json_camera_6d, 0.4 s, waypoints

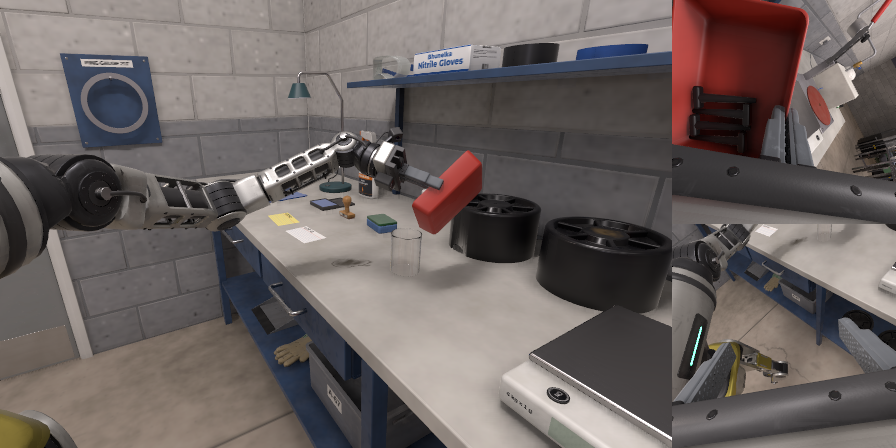R -170 -12 106, 12 28 95, 99 4 -13, 110. L 195 -77 697, 84 40 -37, -25 -32 -91, 2. Camera 1287, -2 -95 -33
{"right": {"position": [-0.170, -0.012, 0.106], "rotation": [0.071, -0.958, 0.278, 0.991, 0.036, -0.130], "gripper": 0.110}, "left": {"position": [0.195, -0.077, 0.697], "rotation": [0.486, -0.859, 0.164, -0.253, -0.317, -0.914], "gripper": 0.002}}

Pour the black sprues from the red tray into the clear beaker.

{"right": {"position": [-0.170, -0.012, 0.106], "rotation": [0.071, -0.958, 0.278, 0.991, 0.035, -0.131], "gripper": 0.110}, "left": {"position": [0.176, -0.082, 0.718], "rotation": [0.435, -0.859, 0.272, -0.376, -0.447, -0.812], "gripper": 0.000}}
